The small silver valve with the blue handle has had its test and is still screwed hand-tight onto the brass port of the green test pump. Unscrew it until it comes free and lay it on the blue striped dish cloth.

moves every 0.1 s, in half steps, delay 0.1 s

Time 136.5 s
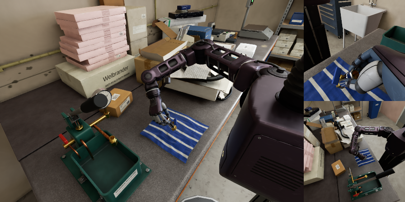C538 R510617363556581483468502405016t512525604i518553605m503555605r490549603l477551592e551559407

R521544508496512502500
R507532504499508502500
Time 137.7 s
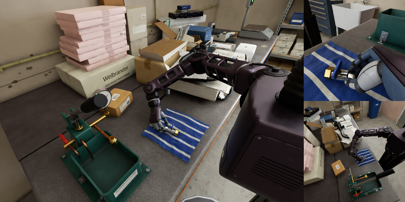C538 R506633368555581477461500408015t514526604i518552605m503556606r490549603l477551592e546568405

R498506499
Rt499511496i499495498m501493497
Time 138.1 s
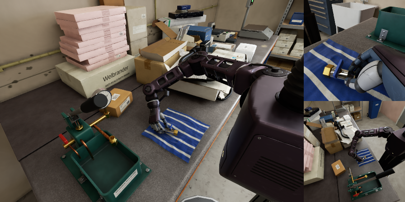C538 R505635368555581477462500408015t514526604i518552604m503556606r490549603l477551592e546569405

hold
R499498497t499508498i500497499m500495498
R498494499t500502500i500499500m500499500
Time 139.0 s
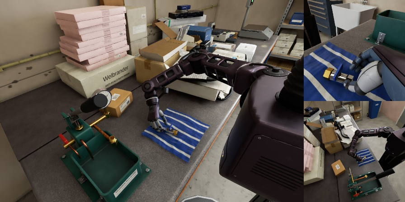C538 R504629368554581477461500408036t514516604i518563605m503566605r489563603l476563593e546566405

R481430505l501506499e493456500
R483436504l500504499e491454499
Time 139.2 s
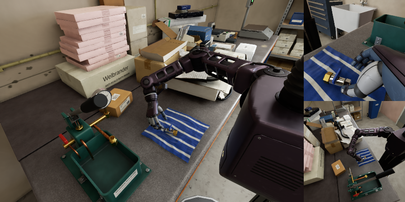C538 R502622369554581477461500408048t513509605i518569605m503570606r489570602l477570592e545561405

R488454504i500501500e491460499
R492466502e491468495
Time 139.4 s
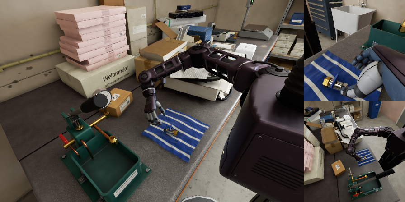C538 R500616370554581477461500408049t513508605i518570605m503571606r489571602l477572592e544557405

Re497482498
hold
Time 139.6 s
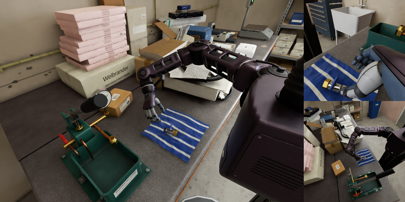C538 R499613370554581477461500408050t512508605i518570605m503571606r489571602l477573591e543555405

hold
hold
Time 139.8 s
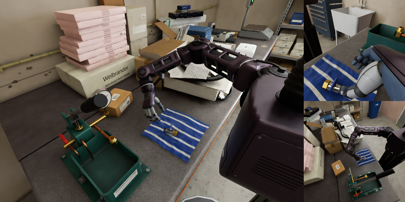C538 R499613370554581477461500408050t512508605i518570605m503571606r489571602l477573591e544555405

hold
hold
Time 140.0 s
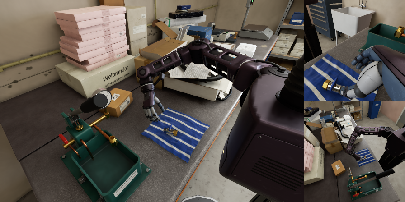C538 R499613370554581477461500408050t512508605i518570605m503571606r489571602l477573591e544555405

hold
R499498497
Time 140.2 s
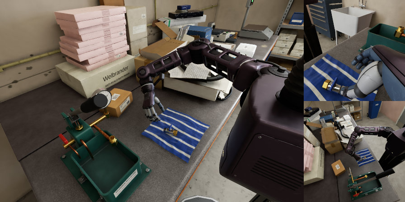C538 R499613370554581477461500408050t512508605i518570605m503571606r489571602l477573591e544555405

hold
hold
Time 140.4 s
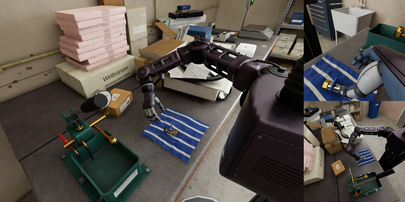C538 R499613370554581477462500408050t512508605i518570605m503571606r489571602l477573591e543555405

R500500496
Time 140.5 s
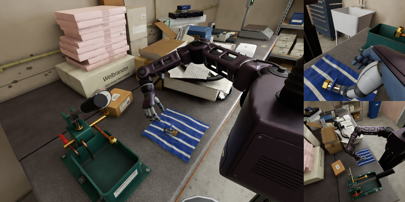C538 R499613370554581477462500408050t512508605i518570605m503571606r489571602l477573591e543555405

hold
hold
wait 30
done
